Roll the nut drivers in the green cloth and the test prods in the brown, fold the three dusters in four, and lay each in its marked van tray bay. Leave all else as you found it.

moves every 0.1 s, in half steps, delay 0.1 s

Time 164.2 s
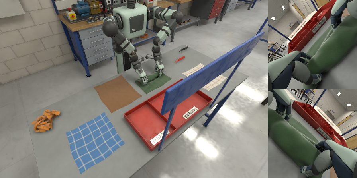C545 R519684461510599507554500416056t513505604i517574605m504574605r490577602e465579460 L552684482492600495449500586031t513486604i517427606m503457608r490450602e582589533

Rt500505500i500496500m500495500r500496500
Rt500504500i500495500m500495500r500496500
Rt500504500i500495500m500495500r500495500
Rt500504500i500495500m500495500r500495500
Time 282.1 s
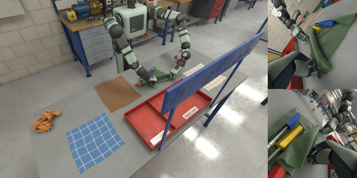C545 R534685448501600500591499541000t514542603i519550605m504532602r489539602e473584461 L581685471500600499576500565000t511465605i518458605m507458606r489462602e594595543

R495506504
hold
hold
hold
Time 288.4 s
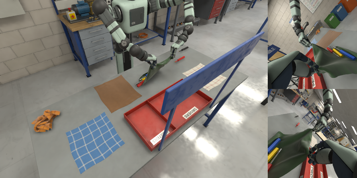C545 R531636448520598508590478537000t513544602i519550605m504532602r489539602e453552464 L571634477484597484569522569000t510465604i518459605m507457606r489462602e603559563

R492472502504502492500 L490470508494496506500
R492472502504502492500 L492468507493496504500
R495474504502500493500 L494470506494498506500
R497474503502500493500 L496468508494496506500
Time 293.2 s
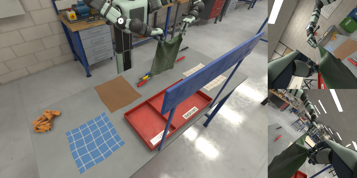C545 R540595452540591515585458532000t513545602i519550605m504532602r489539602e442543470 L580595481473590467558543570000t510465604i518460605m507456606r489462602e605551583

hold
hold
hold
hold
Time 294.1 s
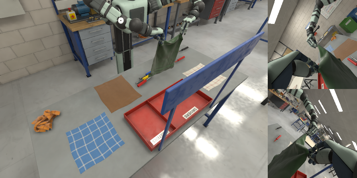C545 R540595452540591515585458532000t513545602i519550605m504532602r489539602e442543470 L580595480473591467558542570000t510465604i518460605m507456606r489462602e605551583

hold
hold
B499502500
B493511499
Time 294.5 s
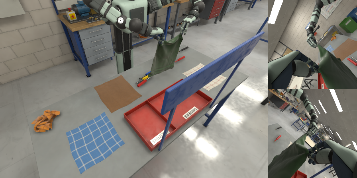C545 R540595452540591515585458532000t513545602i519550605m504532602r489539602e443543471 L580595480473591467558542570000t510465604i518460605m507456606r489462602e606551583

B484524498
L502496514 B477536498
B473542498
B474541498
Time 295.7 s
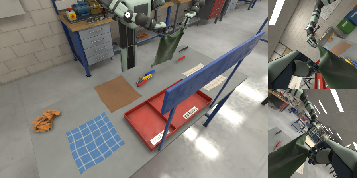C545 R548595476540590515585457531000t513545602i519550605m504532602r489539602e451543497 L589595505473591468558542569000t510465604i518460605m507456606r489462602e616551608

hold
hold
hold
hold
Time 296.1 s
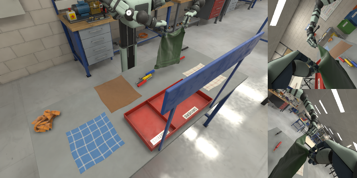C545 R549595478540591514585458531000t513545602i519550605m504532602r489539602e452543497 L590595506473590467558543569000t510465604i518460605m507456606r489462602e616551608

hold
hold
hold
R497498505 L500498506
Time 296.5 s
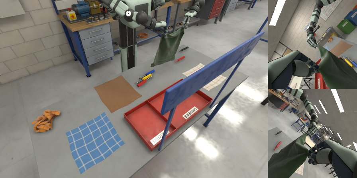C545 R549595478540591514585458531000t513545602i519550605m504532602r489539602e452543497 L589595506473591467558542569000t510465604i518460605m507456606r489462602e616551608

R495500516 L495500516
R492500532 L492502532
R490500541 L490500541
R491500543 L491498543
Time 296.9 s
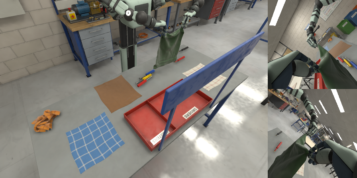C545 R548595481540591514585458531000t513545602i519550605m504532602r489539602e450542498 L589595509473591467558542569000t510465604i518460605m507456606r489462602e616550612

R490500541 L491498543
R491500539 L492500540
R491500539 L491502539
R491502539 L491502539
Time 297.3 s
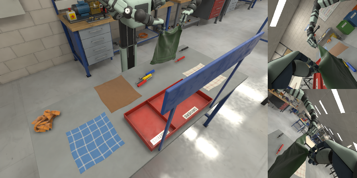C545 R546595490540591514585458531000t513545602i519550605m504532602r489539602e446539502 L587595519473590467558543569000t510465604i518460605m507456606r489462602e617551622

R490500541 L490500541
R490500541 L490500541
R490500539 L490500541
R490500539 L491500539
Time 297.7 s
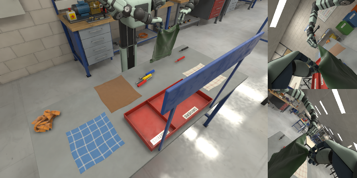C545 R545596499540591514585458531000t513545602i519550605m504532602r489539602e443537505 L585596528473590467558543569000t510465604i518460605m507456606r489462602e617553631

R490502539 L491500539502498499500
R491502539 L491500539
R491500539500498500500 L490500541
R490500539 L490500541
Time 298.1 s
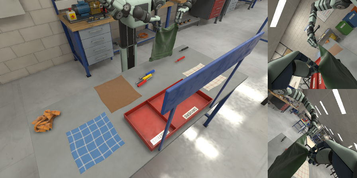C545 R543596506540591514585458531000t513545602i519550605m504532602r489539602e441536506 L584596535473591467558542570000t510465604i518460605m507456606r489462602e616555637

R490500539 L490500539
R490500539 L490502539
R490500539 L490500539e502542533
R490500539 L490500539e503550528
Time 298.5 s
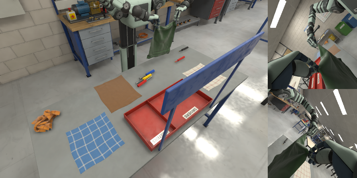C545 R541597514540591514585458532000t513545602i519550605m504532602r489539602e439534509 L582597543473591467558542570000t510465604i518460605m507456606r489462602e616560645

R491500539 L491500539e500548527
R491500539 L492500540e497546528
R490502539 L490500541e494544527
R489500537 L491500537e495542523
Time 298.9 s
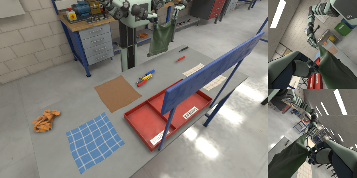C545 R539597524540591515585458532000t513545602i519550605m504532602r489539602e437532512 L580597553473591467558542570000t510465604i518460605m507456606r489462602e615574654

R493500523 L492500521
L496500508
hold
hold
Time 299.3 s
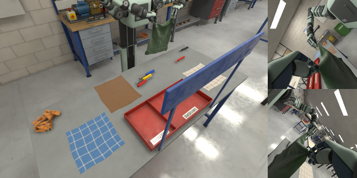C545 R539597528540591514585458532000t513545602i519550605m504532602r489539602e437532512 L579597557473591467558542570000t510465604i518460605m507456606r489462602e615578656

hold
hold
L495498504
L497496503
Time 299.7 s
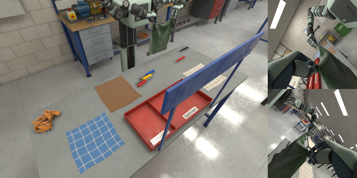C545 R539597527539591515585458532000t513545602i519550605m504532602r489539602e437532512 L579597556473591468558542570000t510465604i518460605m507456606r489462602e615577656

hold
hold
L496500501
hold
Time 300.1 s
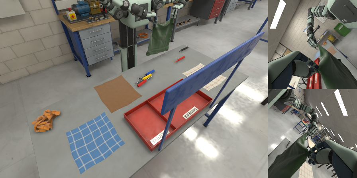C545 R539597527539591515585458532000t513545602i519550605m504532602r489539602e437532512 L579597557473591468558542570000t510465604i518460605m507456606r489462602e615577656

hold
hold
hold
hold
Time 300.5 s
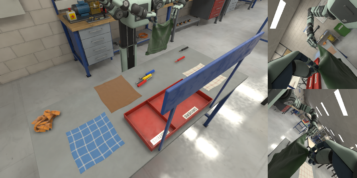C545 R539597528539591515585458532000t513545602i519550605m504532602r489539602e437532512 L579597557473591468558542570000t510465604i518460605m507456606r489462602e615578656

hold
hold
hold
hold
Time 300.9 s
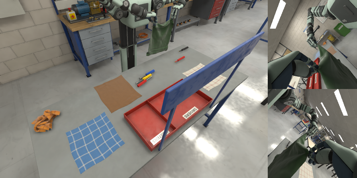C545 R539597527539591515585458532000t513545602i519550605m504532602r489539602e437532512 L579597557473591468558542570000t510465604i518460605m507456606r489462602e615578656

hold
hold
hold
hold
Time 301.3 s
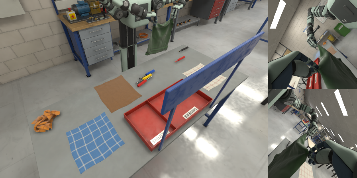C545 R539597527539591515585458532000t513545602i519550605m504532602r489539602e437532512 L579597557473591468558542570000t510465604i518460605m507456606r489462602e615578656

hold
hold
hold
hold
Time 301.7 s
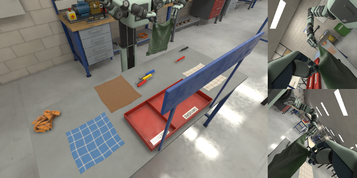C545 R539597527539591515585458532000t513545602i519550605m504532602r489539602e437532512 L579597557473591468558542570000t510465604i518460605m507456606r489462602e615578656

hold
hold
hold
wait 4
R496514501 L498514501
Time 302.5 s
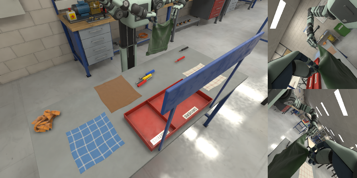C545 R539597527539591515585458532000t513545602i519550605m504532602r489539602e437532512 L579597557473591468558542570000t510465604i518460605m507456606r489462602e615578656

R496528501 L499528503
R498534501 L499534503500498500500
R498534501 L498534501
R497534503 L498534501
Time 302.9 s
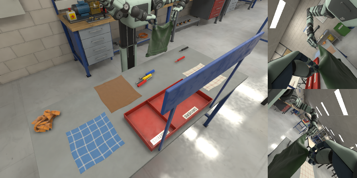C545 R539602527540591515585458532000t513545602i519550605m504532602r489539602e439534510 L579602557473591467557542570000t510465604i518460605m507456606r489462602e615580656

R496532501 L498532501
R502528493 L504528492501498497500
R510522484501502502500 L510522484
R512518479499502504500 L512520479501498497500
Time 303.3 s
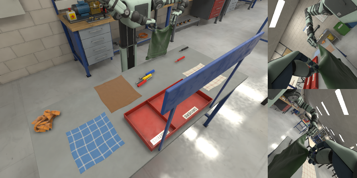C545 R539609527540591515585458532000t513545602i519550605m504532602r489539602e442537505 L580609556474591468557542571000t510465604i518460605m507456606r489462602e615581656

R514518479499502503500 L512518479503498497500
R513518481499502503500 L513518481
R511518482499504503500 L511518482501496497500
R511518482499504503500 L511518482501496497500
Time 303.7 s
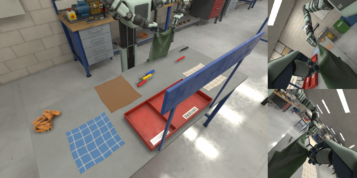C545 R542614522537592514586460531000t513545602i519550605m504532602r489539602e448538502 L583614551476592469557539572000t510465604i518460605m507456606r489462602e617576652

R513518481499502503500 L511518482504498499500
R514522479499502503500 L514520479503496497500
R514526479499504504500 L513524477
R514526479499504504500 L513526477501496497500
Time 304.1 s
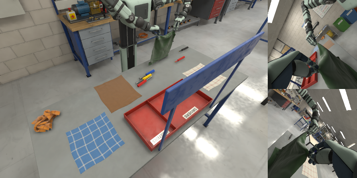C545 R546618518536593512588462529000t513545602i519550605m504532602r489539602e453539500 L586618547478593470556537574000t510465604i518460605m507456606r489462602e618572647

R514524479497504503500 L513526477504496499500
R514524479497504503500 L514524479504496499500
R513526477499504503500 L514524479503496497500
R513526477499504503500 L513524477501496497500
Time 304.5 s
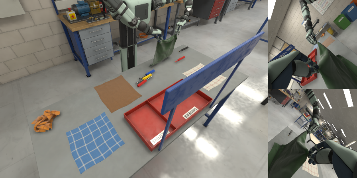C545 R549624512533594510590466527000t513545602i519550605m504532602r489539602e460541497 L590624541480594472554534577000t510465604i518460605m507456606r489462602e620568640

R513524477499504503500 L513524477501496497500
R516524478499504503500 L514526479503496497500
R516524478499504503500 L514524479503496497500
R514526479499504503500 L513524477
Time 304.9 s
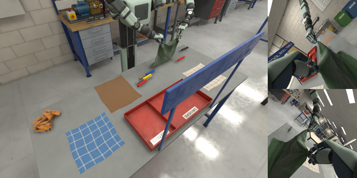C545 R554631506531595508592468524000t513545602i519550605m504532602r489539602e467546494 L594631536483595474553531579000t510465604i518460605m507456606r489462602e622567631

R514526479499504503500 L513524477502496499500
R514524479499504504500 L513526477503496497500
R514524479 L513524477503496497500
R513524477499504503500 L514524479501496497500
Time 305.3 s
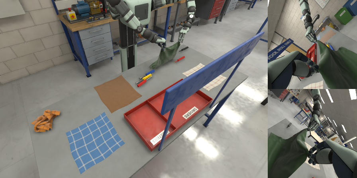C545 R557636502529596507593471522000t513545602i519550605m504532602r489539602e471548493 L598636531484596475551529581000t510465604i518460605m507456606r489462602e622567625

R513526477499504503500 L514526479501496497500
R514526479499504503500 L512524477503496497500
R514524479499504503500 L512524479504496499500
R513526481499504504500 L512526479504496499500
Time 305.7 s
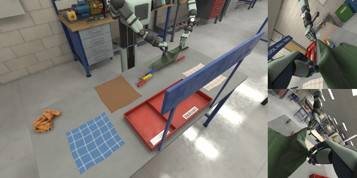C545 R561642496526596506594473520000t513545602i519550605m504532602r489539602e477554491 L602642525487596477549526583000t510465604i518460605m507456606r489462602e623568616

R512526484499504504500 L511526482503496497500
R512526484499504503500 L512526484503496497500
R512526484499504503500 L511526482503496497500
R511526482499502504500 L509526482503496497500
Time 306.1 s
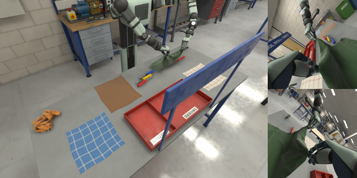C545 R564648492524597505596476517000t513545602i519550605m504532602r489539602e482558491 L605649521489597480547523585000t510465604i518460605m507456606r489462602e623570610

R511526482499502504500 L509526482
R511528482499504503500 L511528482504496499500e499524471
R512528484499504503500 L511528482504496499500
R512526484499504504500 L510526484503496497500
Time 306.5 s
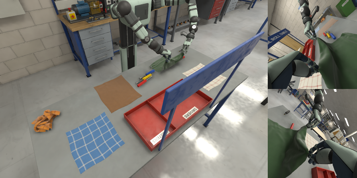C545 R567655488521598504597479515000t513545602i519550605m504532602r489539602e486563490 L608655517490598482545520587000t510465604i518460605m507456606r489462602e622574604

R510526484497504505500 L510526484503496497500
R509526482497504503500 L510526484503496497500
R511526482499504503500 L511526482503496497500
R512526484499504504500 L511526482504496499500
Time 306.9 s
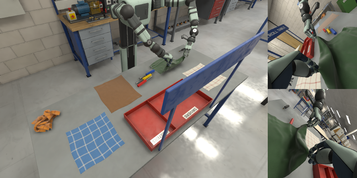C545 R570660484518598502598482513000t513545602i519550605m504532602r489539602e490567490 L610660513492598484544518588000t510465604i518460605m507456606r489462602e621576600

R512528484499504504500 L509526482504496499500
R512526484499504503500 L509526482
R512526484499504503500 L510526484501496497500
R510526486499504504500 L508526485503496497500
